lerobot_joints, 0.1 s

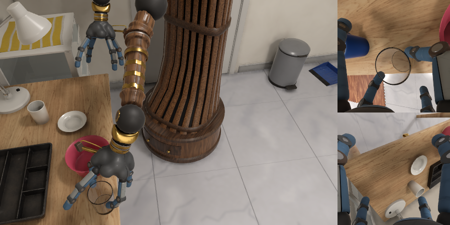R joints 95 36 -129 133 16 -78 61, 508 -135 148, 45 21 -87, 88 -27 39, 195, tips 0 -110 179, 109 0 179, 0 109 179, -109 0 179. L joints -23 60 90 51 -38 -52 31, 951 269 83, 51 -12 -85, -23 -97 0, 71, tips 0 45 178, 116 0 177, 0 -45 178, -116 0 177. Torso joints 476. Camera 1174 679 897, -57 -38 -73, -56 83 0
{"right_j1.pos": 95.5, "right_j2.pos": 35.7, "right_j3.pos": -129.2, "right_j4.pos": 132.6, "right_j5.pos": 16.2, "right_j6.pos": -78.5, "right_j7.pos": 60.9, "right_grip.pos": 100, "right_thumb_x.pos": 0.0, "right_thumb_y.pos": -109.7, "right_thumb_z.pos": 178.9, "right_index_x.pos": 109.4, "right_index_y.pos": -0.1, "right_index_z.pos": 179.0, "right_middle_x.pos": 0.1, "right_middle_y.pos": 109.4, "right_middle_z.pos": 179.0, "right_ring_x.pos": -109.4, "right_ring_y.pos": -0.1, "right_ring_z.pos": 179.0, "left_j1.pos": -22.6, "left_j2.pos": 60.3, "left_j3.pos": 90.0, "left_j4.pos": 50.9, "left_j5.pos": -37.6, "left_j6.pos": -51.8, "left_j7.pos": 30.6, "left_grip.pos": 36, "left_thumb_x.pos": 0.0, "left_thumb_y.pos": 44.9, "left_thumb_z.pos": 177.6, "left_index_x.pos": 116.3, "left_index_y.pos": 0.0, "left_index_z.pos": 176.7, "left_middle_x.pos": -0.2, "left_middle_y.pos": -45.4, "left_middle_z.pos": 177.8, "left_ring_x.pos": -116.2, "left_ring_y.pos": 0.0, "left_ring_z.pos": 176.7, "t1.pos": 476.1}

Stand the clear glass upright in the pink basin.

{"right_j1.pos": 95.5, "right_j2.pos": 35.7, "right_j3.pos": -129.3, "right_j4.pos": 132.7, "right_j5.pos": 16.2, "right_j6.pos": -78.4, "right_j7.pos": 60.9, "right_grip.pos": 100, "right_thumb_x.pos": 0.0, "right_thumb_y.pos": -109.5, "right_thumb_z.pos": 178.9, "right_index_x.pos": 109.3, "right_index_y.pos": -0.1, "right_index_z.pos": 179.0, "right_middle_x.pos": 0.2, "right_middle_y.pos": 110.3, "right_middle_z.pos": 179.0, "right_ring_x.pos": -109.3, "right_ring_y.pos": -0.1, "right_ring_z.pos": 179.0, "left_j1.pos": -23.8, "left_j2.pos": 60.9, "left_j3.pos": 89.9, "left_j4.pos": 53.4, "left_j5.pos": -37.5, "left_j6.pos": -53.4, "left_j7.pos": 30.4, "left_grip.pos": 28, "left_thumb_x.pos": 0.0, "left_thumb_y.pos": 18.5, "left_thumb_z.pos": 166.0, "left_index_x.pos": 115.8, "left_index_y.pos": 0.0, "left_index_z.pos": 177.0, "left_middle_x.pos": 0.0, "left_middle_y.pos": -6.7, "left_middle_z.pos": 159.0, "left_ring_x.pos": -115.7, "left_ring_y.pos": 0.0, "left_ring_z.pos": 177.0, "t1.pos": 476.2}
